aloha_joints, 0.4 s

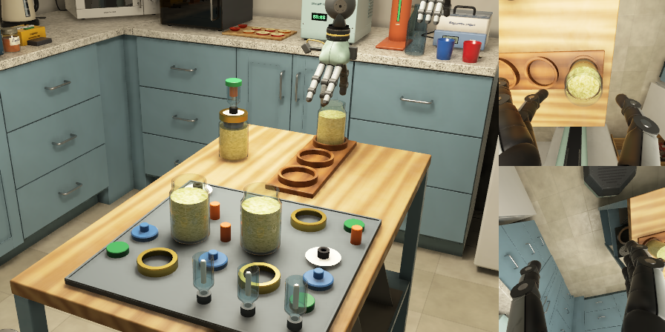R joints -36 135 38 111 -69 29 55, 492 -323 333, 0 0 -100, 0 100 0, 126, tips 0 -75 145, 23 74 147, 0 74 147, -23 74 147. L joints 97 5 -114 66 -72 16 -113, 613 46 157, -1 2 -100, 9 -100 -2, 107, tips 0 64 145, 23 -103 129, 0 -61 147, -23 -103 129. Torso joints 839. Base. Camera -106 1401 615, 54 -74 -40, -80 -60 1
[1.700, 0.094, -1.996, 1.154, -1.258, 0.277, -1.973, 0.85, 0.000, 0.064, 0.145, 0.023, -0.103, 0.129, 0.000, -0.061, 0.147, -0.023, -0.103, 0.129, -0.630, 2.350, 0.663, 1.945, -1.205, 0.509, 0.956, 1.00, 0.000, -0.075, 0.145, 0.023, 0.074, 0.147, 0.000, 0.074, 0.147, -0.023, 0.074, 0.147, 0.839, 0.000, 0.000, 0.000]

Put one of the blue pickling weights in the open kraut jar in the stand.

[1.795, 0.313, -2.016, 1.429, -1.236, 0.233, -1.754, 0.64, 0.000, 0.053, 0.145, 0.023, -0.103, 0.129, 0.000, -0.044, 0.147, -0.023, -0.103, 0.129, -0.632, 2.350, 0.663, 1.946, -1.203, 0.506, 0.958, 1.00, 0.000, -0.075, 0.145, 0.023, 0.074, 0.147, 0.000, 0.074, 0.147, -0.023, 0.074, 0.147, 0.840, 0.000, 0.000, 0.000]
